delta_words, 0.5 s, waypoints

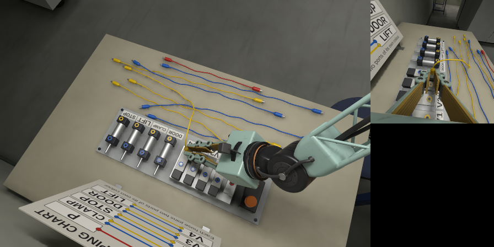R -33 754 209, -65 70 29, 41 1 91, 12. Camera 839, -7 92 37, 100 8 0

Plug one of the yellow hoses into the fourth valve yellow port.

R down 10 away 1 tipright 1 close 12
